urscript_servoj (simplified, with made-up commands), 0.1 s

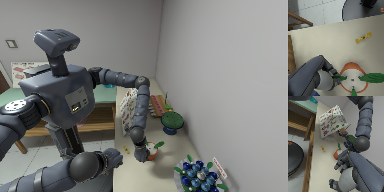R joints 86 62 -83 112 115 -66 -45, 441 -180 252, 0 1 -100, 0 100 1, 17, tips 15 24 124, 16 69 125, 6 43 74, -10 40 66, -21 39 60. L joints 93 7 -116 83 84 -70 -35, 529 45 107, 36 65 -67, 21 64 74, 0, tips 15 -39 125, 16 -56 127, 6 -43 68, -10 -41 61, -21 -40 55. Torso joints 718. Base. Camera 664 -408 802, -30 79 -53, 92 38 5
right: servoj([1.4950, 1.0880, -1.4499, 1.9581, 2.0037, -1.1483, -0.7875])
right: rq_move(210)
right: set_thumb([0.015, 0.024, 0.124])
right: set_index([0.016, 0.069, 0.125])
right: set_middle([0.006, 0.043, 0.074])
right: set_ring([-0.010, 0.040, 0.066])
right: set_little([-0.021, 0.039, 0.060])
left: servoj([1.6190, 0.1162, -2.0237, 1.4550, 1.4724, -1.2287, -0.6048])
left: rq_move(255)
left: set_thumb([0.015, -0.039, 0.125])
left: set_index([0.016, -0.056, 0.127])
left: set_middle([0.006, -0.043, 0.068])
left: set_ring([-0.010, -0.041, 0.061])
left: set_little([-0.021, -0.040, 0.055])
set_torso([0.718])
set_base([0.000, 0.000, 0.0000])

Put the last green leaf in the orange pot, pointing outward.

right: rq_move(209)
right: set_index([0.015, 0.069, 0.125])
right: set_middle([0.006, 0.044, 0.074])
left: set_thumb([0.015, -0.036, 0.125])
left: set_index([0.016, -0.059, 0.126])
set_base([0.000, 0.000, 0.0003])
